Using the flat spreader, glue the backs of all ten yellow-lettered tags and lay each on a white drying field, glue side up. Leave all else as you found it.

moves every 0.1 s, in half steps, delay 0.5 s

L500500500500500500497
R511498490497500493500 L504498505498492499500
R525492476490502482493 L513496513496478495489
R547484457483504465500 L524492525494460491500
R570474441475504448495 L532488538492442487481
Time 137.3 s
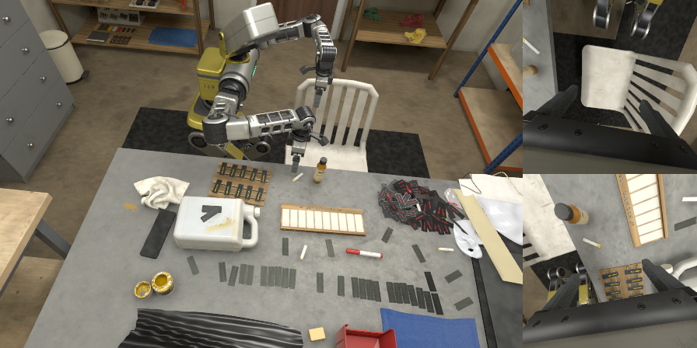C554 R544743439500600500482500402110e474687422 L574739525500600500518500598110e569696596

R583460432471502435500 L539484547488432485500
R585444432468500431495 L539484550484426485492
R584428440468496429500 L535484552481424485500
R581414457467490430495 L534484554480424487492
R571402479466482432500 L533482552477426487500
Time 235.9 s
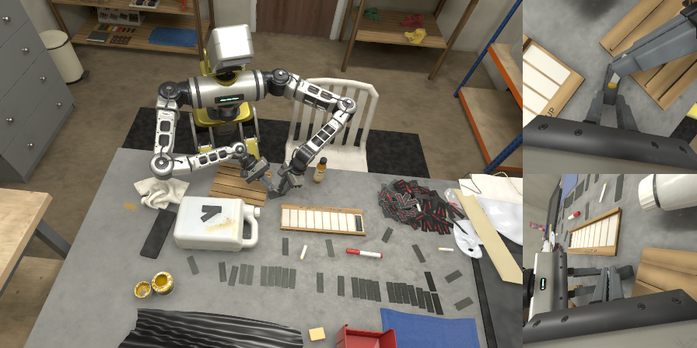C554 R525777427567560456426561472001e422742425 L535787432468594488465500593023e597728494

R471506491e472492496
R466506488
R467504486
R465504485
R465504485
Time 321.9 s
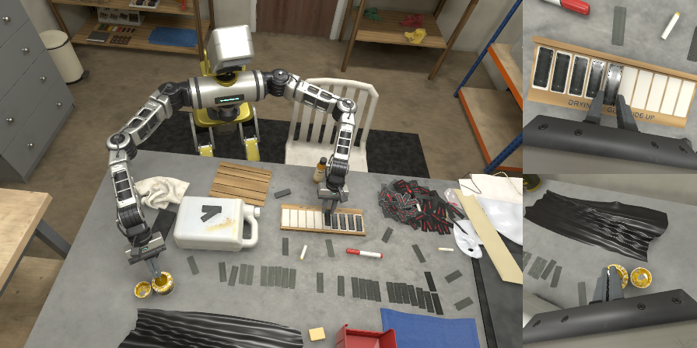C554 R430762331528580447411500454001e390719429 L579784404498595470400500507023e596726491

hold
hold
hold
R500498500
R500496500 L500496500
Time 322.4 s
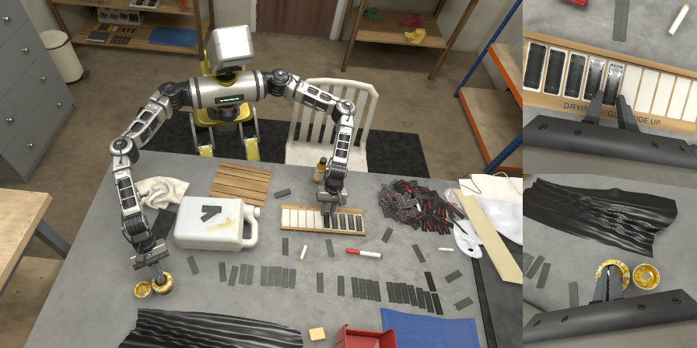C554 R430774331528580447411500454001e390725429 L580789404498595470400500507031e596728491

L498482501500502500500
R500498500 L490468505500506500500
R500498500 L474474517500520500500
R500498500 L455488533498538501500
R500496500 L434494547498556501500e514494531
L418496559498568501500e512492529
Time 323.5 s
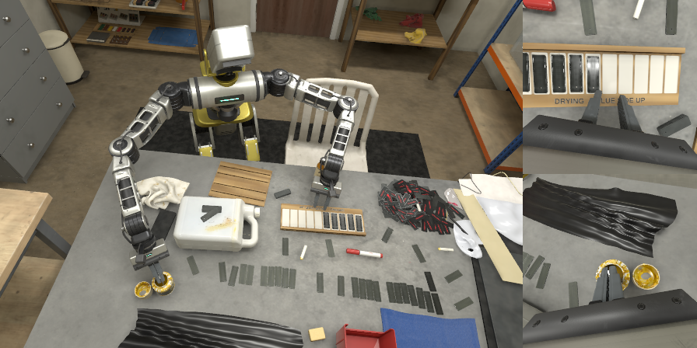C554 R430773331528580446411500454001e390725429 L570783411489595471406500534030e598726495

L457498531499536502500
R500498500 L478500517499518502500
R500498500
hold
hold
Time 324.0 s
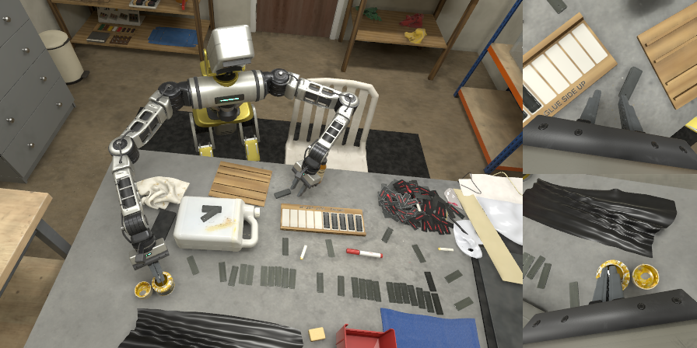C554 R430772331528580446411500454001e390725429 L547782428471594483448500585033e599726499

hold
R500498500
hold
R500498500
R500498500
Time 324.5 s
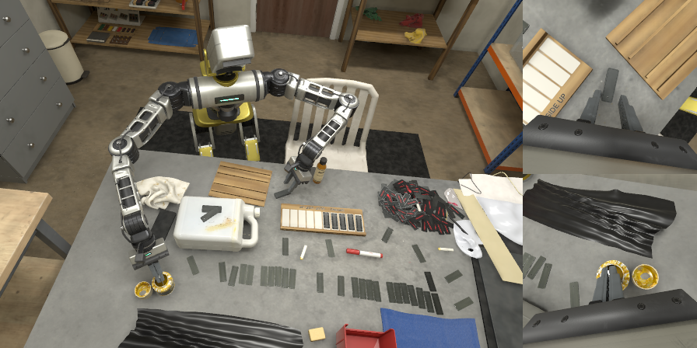C554 R430772331528580446411500454001e390724429 L541781432468594487463500593033e599727499

hold
R500498500
R500498500
R500496500
hold
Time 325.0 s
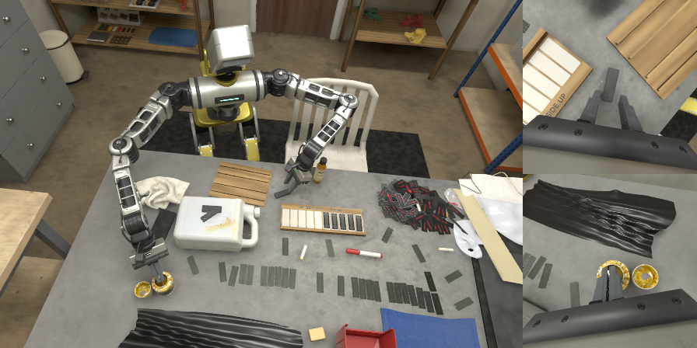C554 R430772331528580446411500454001e390724429 L541781432468594487462500593033e599727499

R500494500
R500476500
R502454501
R510430509501502498500e491464502
R521416521501502496500e485456508
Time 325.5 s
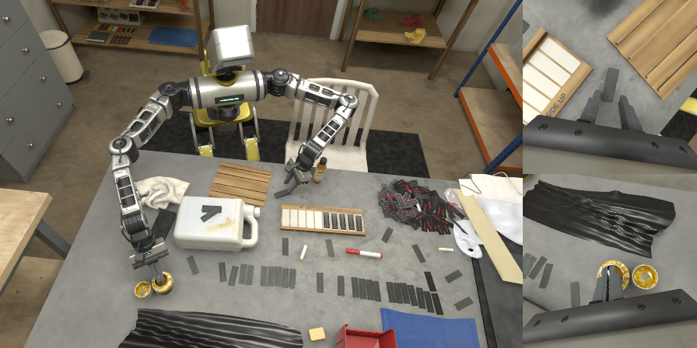C554 R430771331528580446411500454001e390724429 L541781432468594487462500593033e599727499

R539420539502500492500
R556434556505502489500
R576448575506502485500
R589458587507502483500
R593476594505502483500e485486510
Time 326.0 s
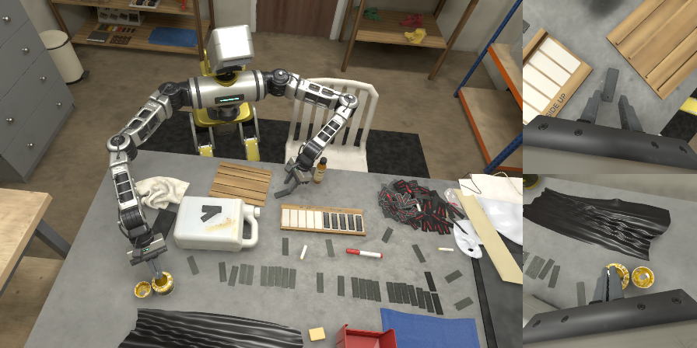C554 R430764331528580446411500454001e389720429 L541781432468594487462500593033e599727499

R596492597505502483500e492488506
R598500598507502483500
R598500598507502483500
R598500598507502483500
R597500595507502483500e530494484
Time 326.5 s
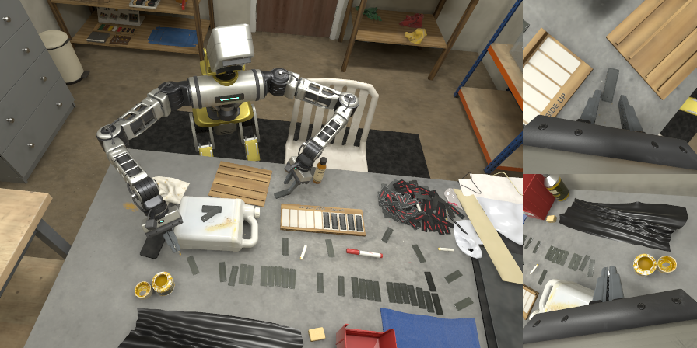C554 R447744349536578449411512456001e383713432 L541781432468594487462500593033e599726499

R597500595507502483500e535492481
R596500597507502483500e544492478
R593500594507504483500
R588506589505504485500
R581526580505502485500
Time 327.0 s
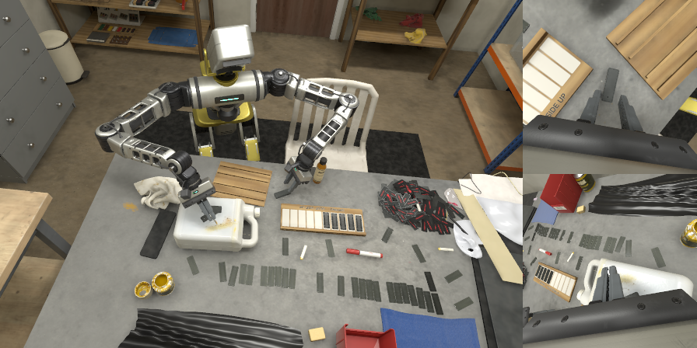C554 R473743376546574451413528460001e383711432 L541781432468594487462500593033e599727499

R571548571507502483500
R558574557506502485500
R548592548505502485500e540572491
R545604545505502485500e534584498
R542602542505502485500e534584504
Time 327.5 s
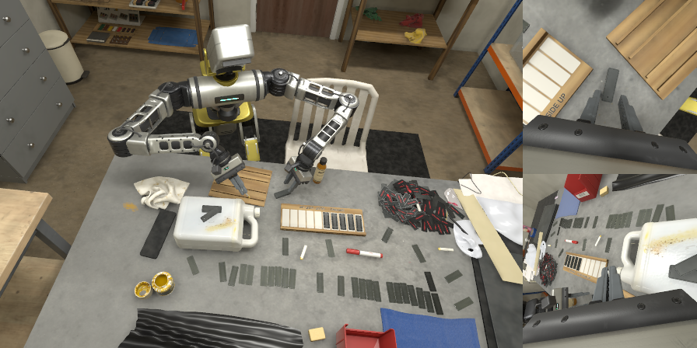C554 R499743402555569454417542464001e396710426 L541781432468594487462500593033e599727499

R532580532503502488500e527570508
R520554523502500492500
R509526511501500496500
hold
hold
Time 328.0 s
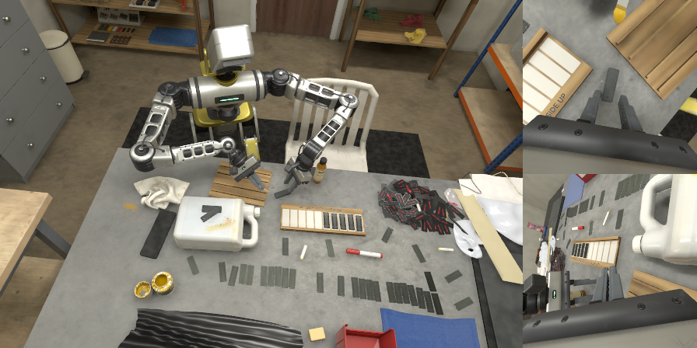C554 R514761416563563456423555468001e410727423 L541781432468594487462500593033e599726499

hold
hold
R508500502 L502516501
R519502508 L504530499501502498500
R530504513 L504534499
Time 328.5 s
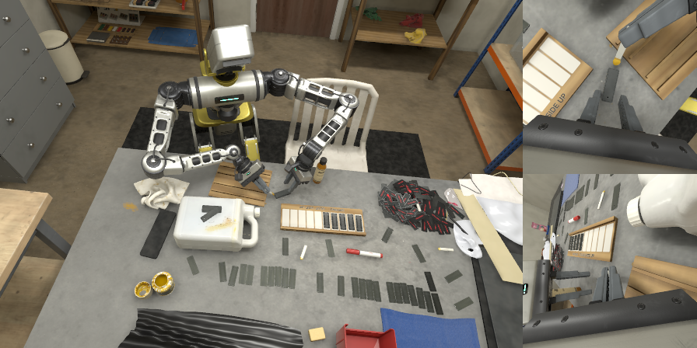C554 R520777423568559457427561470001e414739425 L541781432468594487462500593033e599727499

R539502516500502500500 L500526500
R543504517e549508502 L499518502
R541506516e547506503 L500510500
R533508514e538508505
R526510512e528506504 L500500500500500500467
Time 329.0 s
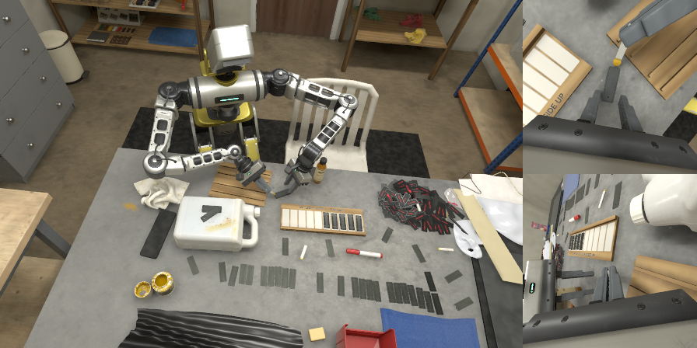C554 R522777424568560457427561470001e416739425 L541785432468594487463500593033e599728499

R522508509
R521506508
R519504508
R517506507
R500506500
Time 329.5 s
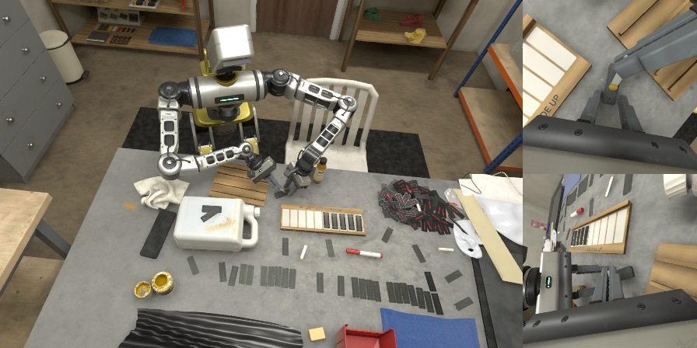C554 R532778428567560456427561471001e428742425 L541789432469594488463500593033e599729499

R481508494
R468508488
R465506485
R465506485e466492494
R465506483e466490494 L502502499
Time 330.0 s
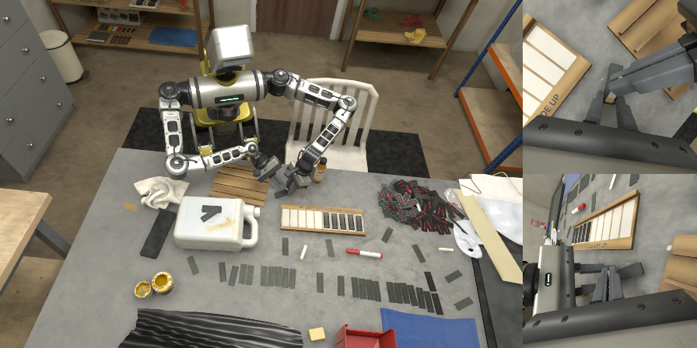C554 R537779430567559456427561471001e434743427 L542789432469594488463500593023e599729499

R463506483e466492496
R463506483e465494498
R465506485e467492499
R469506486e471490498
R474506488
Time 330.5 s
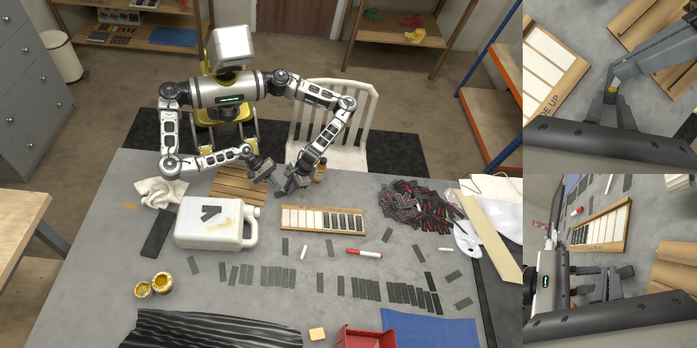C554 R531779428568559457428563471002e426743426 L541789432468594488463500593023e599729499

R480506490
R495506496
R512506503
R525506507 L500502500
R532508512
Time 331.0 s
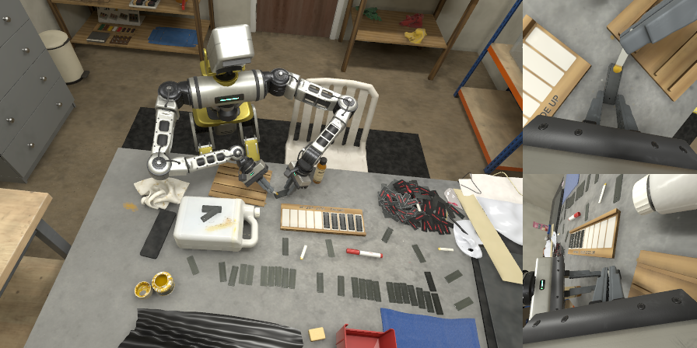C554 R523779425569558457428563470002e417741425 L541789432468594488463500593023e599729499

R533508514
R533508514
R533508514e537502503
R533508514e537500503
R535508517e536504504
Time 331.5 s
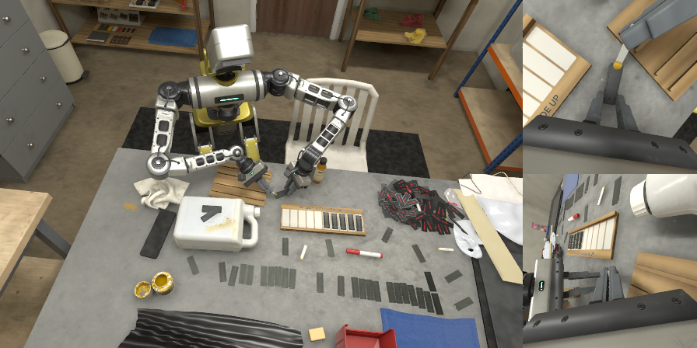C554 R524779424568559456427562471001e419741425 L541789432469594488463500593023e599729499

R533508516e536506506
R528508512
R520508510
R501508502
R483508495
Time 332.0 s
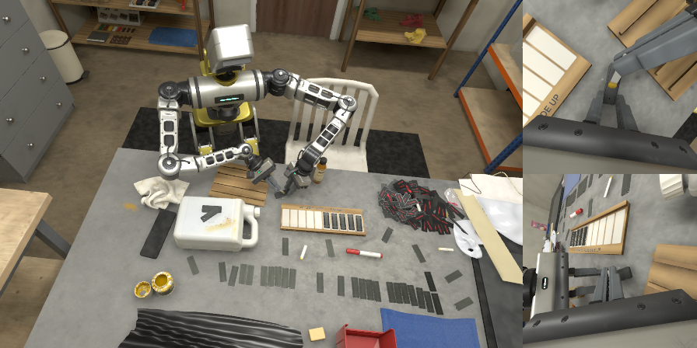C554 R532779427567559455427561471001e428742426 L542789432469594488463500593023e599729499

R472508490
R465506485
R465506485e466492494
R465506485e466490494
R465506485e466492496
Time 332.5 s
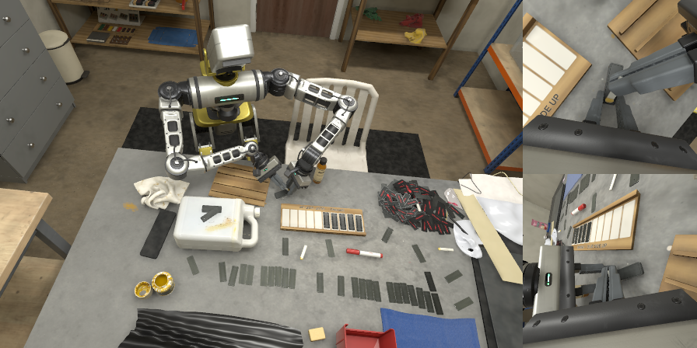C554 R537779430568559456427562471001e433743427 L542789432469594488463500593023e599729499

R463506483e465494498
R465506483e465494498
R467508486e469494499
R474508488e477494500
R482506490
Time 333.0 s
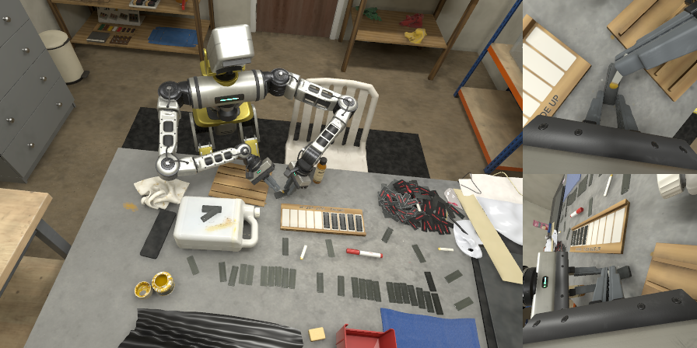C554 R530779427569558457428563470002e425743426 L541789432469594487463500593023e599729499

hold
R491506495
hold
hold
hold
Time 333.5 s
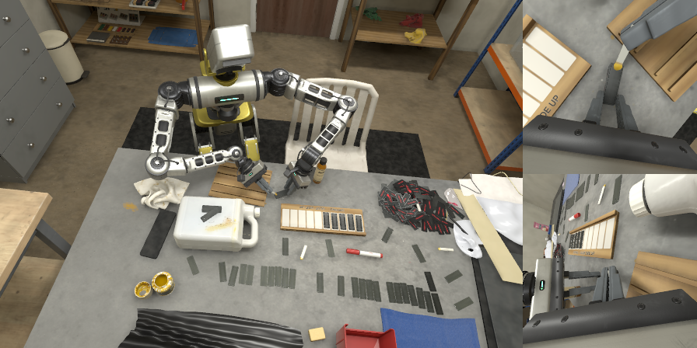C554 R523779424569558457429563470002e416742425 L541789432469594487463500593023e599729499

R504506499
R513506504
R525506507
R530508511
R533508514
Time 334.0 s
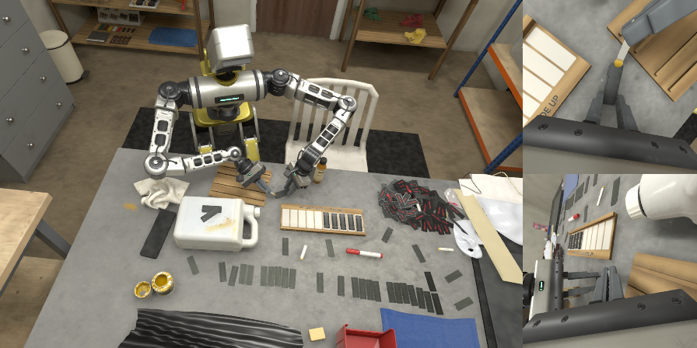C554 R522779424569558457428563470002e415741425 L541789432469594487463500593023e599729499

R535508515e539504501
R533508514e537504503
R533508514e536506504
R535508517e536504504
R533508516
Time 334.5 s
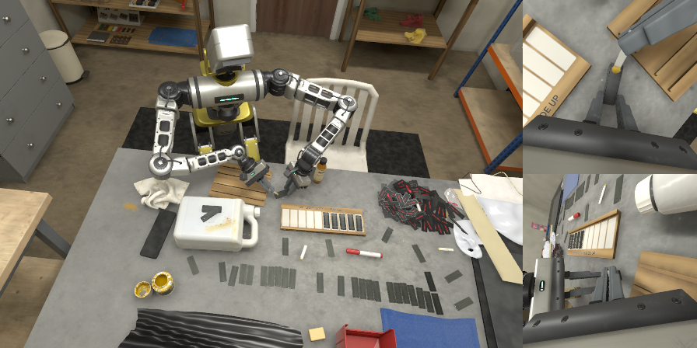C554 R525779425567559456427562471001e420742425 L541789432469594488463500593023e599729499

R528508512
R520508510
R501508502
R483508495
R471508491
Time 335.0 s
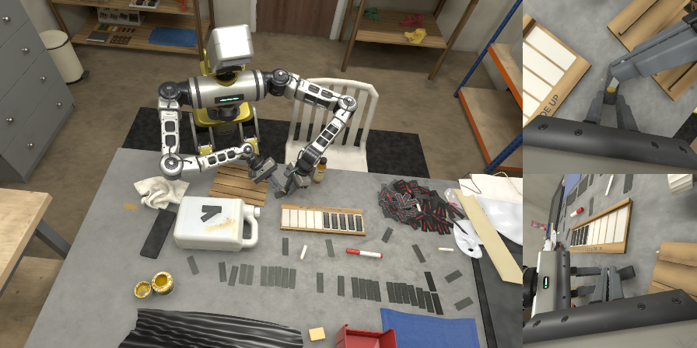C554 R534779428567559456427561471001e430742426 L541789432469594488463500593023e599729499

R465508485
R463508485e464492494
R463506485e466490494
R465506485e468492497
R465506483e468490497
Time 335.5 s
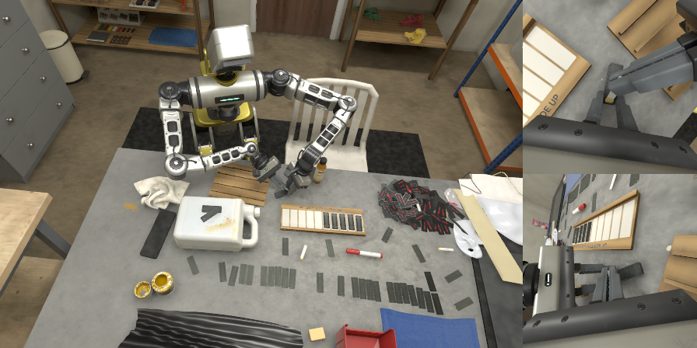C554 R537779430568559456427562470001e432743426 L542789432469594488463500593023e599729499

R465508483
R467508484
R472508488
R479508492
R495506496
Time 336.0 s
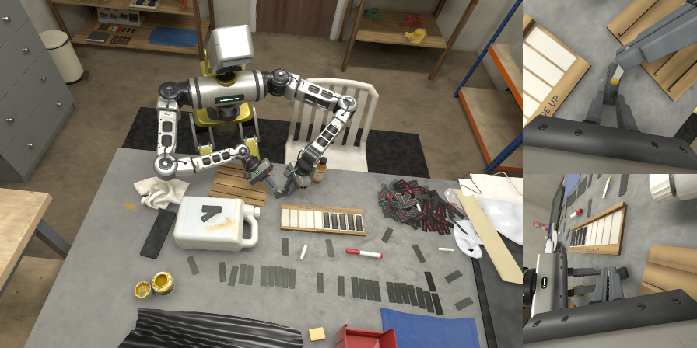C554 R528779427569558457428563470002e423742425 L541789432468594487463500593023e599729499

R510506503
R523506507
R532508512e538502499
R533508514e539504501
R533508514e537504503
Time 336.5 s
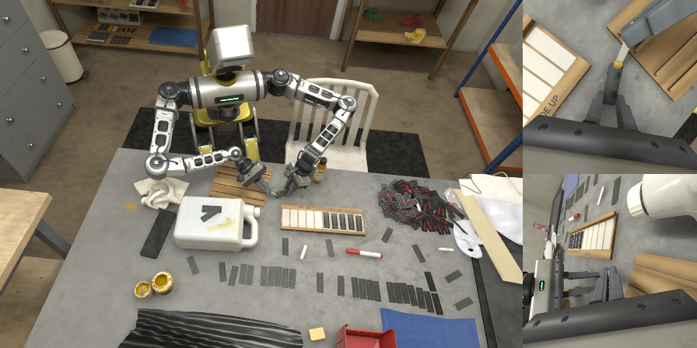C554 R522779424569558457428563470002e416742425 L541789432469594488463500593023e599729499

R535508515e537504503
R535508515e536506504
R535508515e536504504
R533508514
R530508513
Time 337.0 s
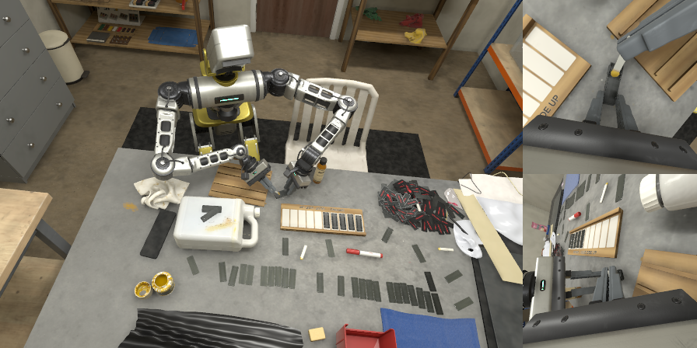C554 R527779426567559455427562471001e422742425 L541789432469594488463500593023e599729499

R521508508
R501508502
R483508495
R469508491
R464508487
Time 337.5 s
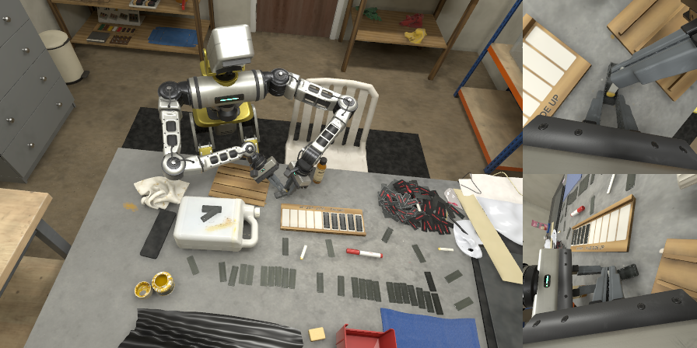C554 R535779429567559455427561471001e432743426 L541789432469594488463500593023e599729499

R465508485
R465508483e466490494
R463508483e468488495
R463508485e468490497
R463508485e470490497
